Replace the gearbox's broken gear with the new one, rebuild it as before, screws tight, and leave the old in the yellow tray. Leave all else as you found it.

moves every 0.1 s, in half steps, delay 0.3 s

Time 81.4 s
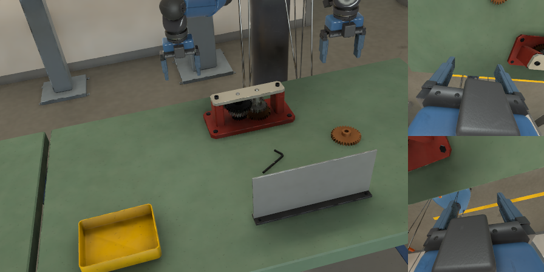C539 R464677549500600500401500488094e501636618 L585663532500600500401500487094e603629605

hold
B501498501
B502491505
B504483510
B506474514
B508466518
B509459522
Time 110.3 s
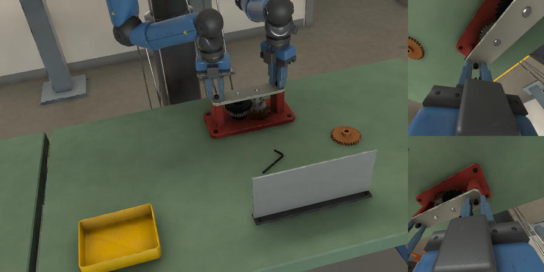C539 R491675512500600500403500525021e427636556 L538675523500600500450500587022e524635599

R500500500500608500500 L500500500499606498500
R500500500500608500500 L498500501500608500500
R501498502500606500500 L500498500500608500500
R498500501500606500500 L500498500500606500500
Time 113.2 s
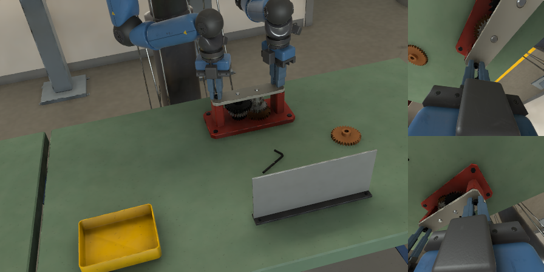C539 R491675512500600500400500498012e427636556 L538675523500600500429500571012e524635599

R500500500500398500500 L499498498499396498500
R500498500500398500500 L500498497497396500500
R500498500500398500500 L500498497498398501500
R500498500499398498500 L500498497500398500500
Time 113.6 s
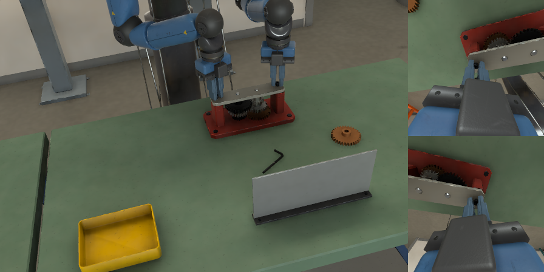C539 R491675512500600500431500428012e427636556 L538675523500600501400500500012e524635599

R500498500499398498500 L500498497499396498500
R500498500500398500500 L500498497499396498500
R500498500498398501500 L500498497499398498500
R500498500498396501500 L502498499499398498500
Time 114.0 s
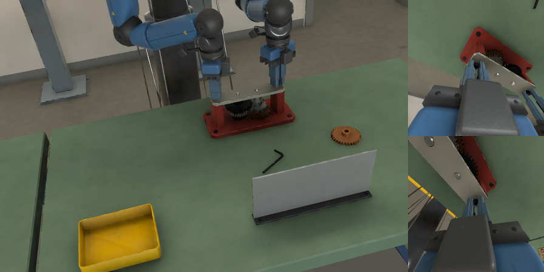C539 R491675512501600500501500400012e427636556 L538675523500600501429501429012e524635599

R500498500500396500500 L502498499499398498500
R500500500500398500500 L502498499500398500500
R500500500500398500500 L502498499500396500500
R500498500500398500500 L502498499499396498500
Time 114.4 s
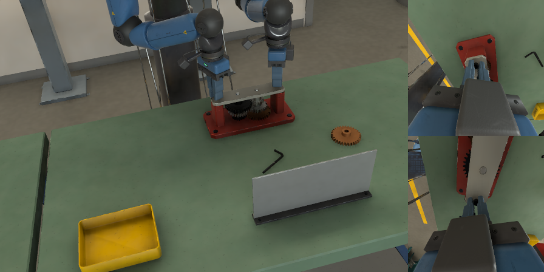C539 R491675512500600500572500430012e427636556 L538675523500600500500500400012e524635599

R500498500500398500500 L502498499499398498500
R500498500500398500500 L500498500499398498500
R500498500500398500500 L500498500499398498500
R500498500500404500510 L500498500500404500510
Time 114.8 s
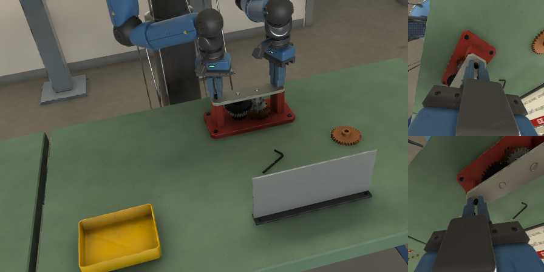C539 R491675512500600500600500500012e427636556 L538675523500600500570500429012e524635599

R500498500500440500509 L500498500500440500509
hold
hold
R498500501500500500500
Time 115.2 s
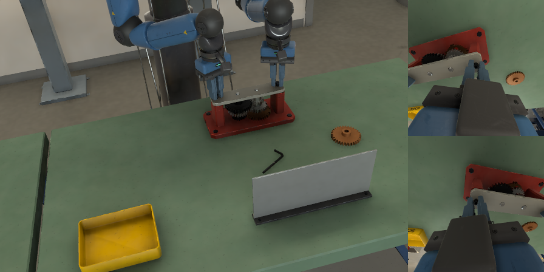C539 R491675512500600500575500566012e427636556 L538675523500600500600500493012e524635599

hold
hold
R500500500
hold
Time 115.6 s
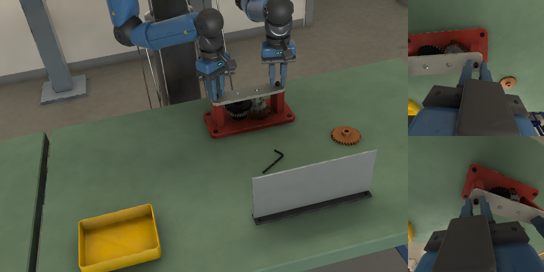C539 R491675512500600500572500569021e427636556 L538675523500600500600500496021e524635599

hold
R500500500500516500500 L500502503500514500500
R500498500500536500500 L500502503500534500500
R501498502500566500500 L501500502500566500500
R501500502500592500500 L500498500500592500500
R500500500500602500500 L500498500500604500500
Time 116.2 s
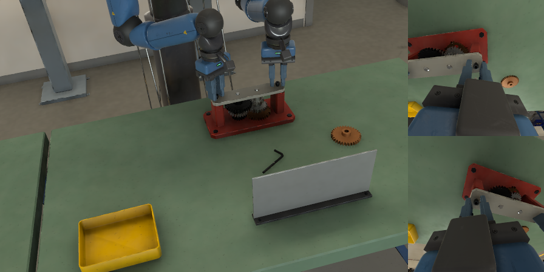C539 R491675512500600500581500559021e427636556 L538675523500600500599500483021e524635599

R500500500500606500500 L500500500500606500500
R500500500500608500500 L500500500500606500500
R500500500500606500500 L500500500500606500500
R500498500500606500500 L500500500500606500500
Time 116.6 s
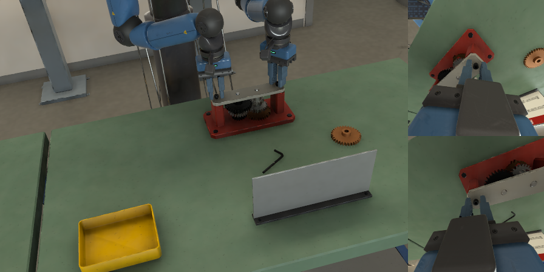C539 R491675512500600500599500488021e427636556 L538675523500600500561500421021e524635599

R500498500500606500500 L500500500500606500500
R500500500500606500500 L500500500500608500500
R500500500500606500500 L500498500500608500500
R500500500500606500500 L500498500500606500500
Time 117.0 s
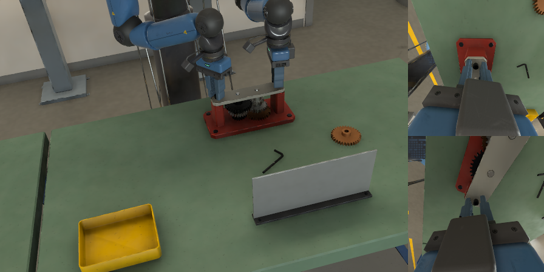C539 R491675512500600500560500420021e427636556 L538675523500600500484500401021e524635599

R500500500500606500500 L500500500500606500500
R500500500502608499500 L498500501502606499500
R498498501502608499500 L498500501502606499500
R498498501500606500500 L500500500500606500500
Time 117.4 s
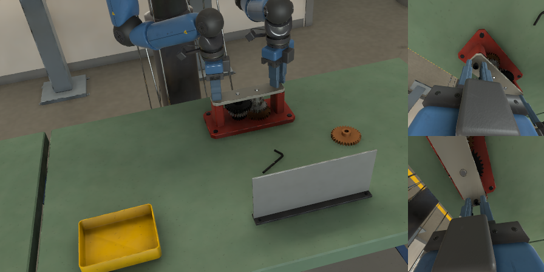C539 R491675512500600500483500401021e427636556 L538675523500600500417500444021e524635599

R500500500500606500500 L500500500500606500500
R500500500500606500500 L500498500500606500500
R500500500500606500500 L500498500500606500500
R500500500500606500500 L500500500500606500500
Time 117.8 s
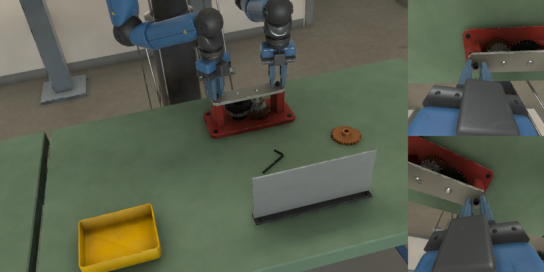C539 R491675512500600500417500445021e427636556 L538675523500600500402500521021e524635599

R500500500502608499500 L500500500500608500500
R500498500502606499500 L500500500502608499500
R500498500500606500500 L500500500502606499500
R500500500500606500500 L500500500500606500500
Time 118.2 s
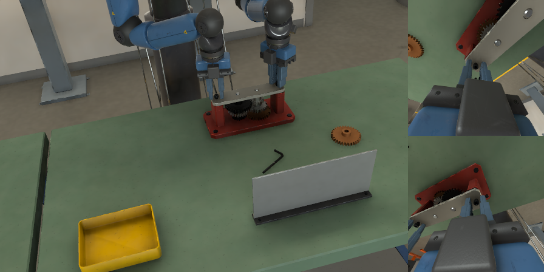C539 R491675512500600500403500523021e427636556 L538675523500600500448500585021e524635599

R500500500500600500500 L501498502500598500500
R500500500500562500500 L501498502500562500500
R501500502500520500500
hold
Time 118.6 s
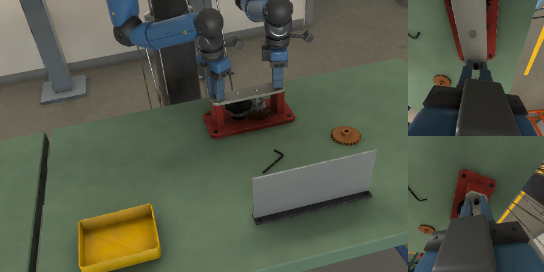C539 R491675512500600500448500585021e427636556 L538675523500600500524500597021e524635599

R500498500500500500486 L498500501500500500485
hold
hold
R498500501
hold
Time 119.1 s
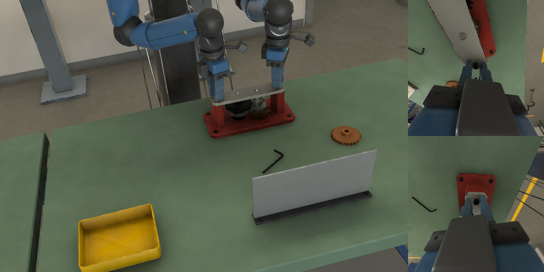C539 R491675512500600500456500590021e427636556 L538675523500600500533500594021e524635599

hold
R500500500500492500500 L500500500500492500500
R500500500500458500500 L500500500500456500500
R500500500500420500500 L500500500500420500500
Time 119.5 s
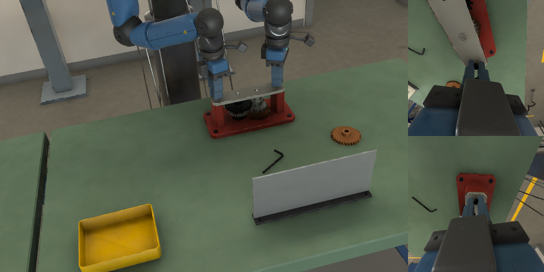C539 R491675512500600500456500590012e427636556 L538675523500600500533500594012e524635599

R500500500500402500500 L501500502500402500500
R500500500499398498500 L501500502500398500500
R500500500499398498500 L501500502500398500500
R500500500498398501500 L501500502500400500500
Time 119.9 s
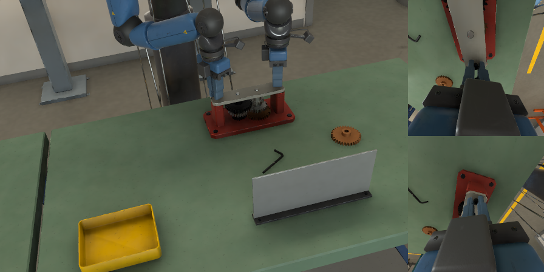C539 R491675512500600500423500564012e427636556 L538675523500600500492500600012e524635599

R502500499498398501500 L501500502500398500500
R502500499500400500500 L501500502500398500500
R502500499500400500500 L501500502500398500500
R502500499500398500500 L500500503500398500500
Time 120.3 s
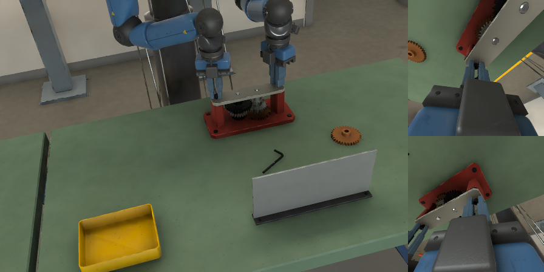C539 R491675512500600500400500492012e427636556 L538675523500600500425500566012e524635599

R502500499500398500500 L500500503500398500500
R502500499499398498500 L500500503500400500500
R502500499499398498500 L498500501500400500500
R503500500499406498500 L498500501500406500500
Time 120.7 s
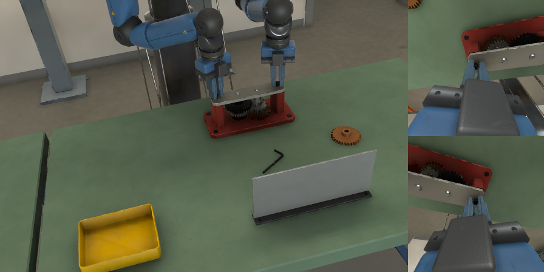C539 R491675512500600500434500425012e427636556 L538675523500600500400500494012e524635599

R503498500500442500500 L498498501501440502500
R503498500500480500500
R503496500499496498500 L498496501
hold
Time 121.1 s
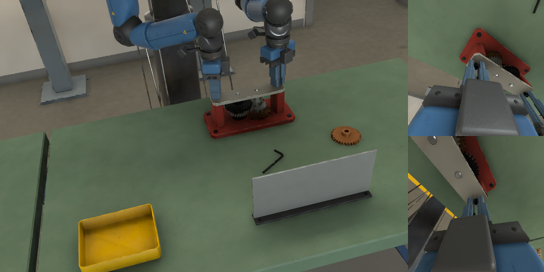C539 R491675512500600500499500400012e427636556 L538675523501600500428501431012e524635599

R501496502
L498498501
hold
hold
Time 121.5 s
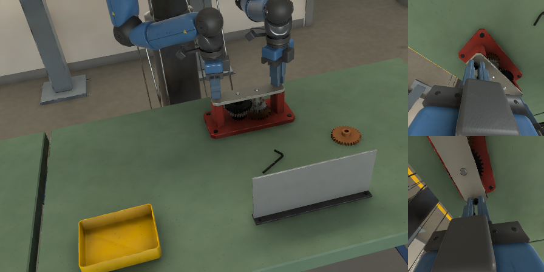C539 R491674512500600500504500400012e427636556 L538675523500600500431500428012e524635599

R500502500 L500502500
R500504500500500500510 L500504500499500498510
hold
hold
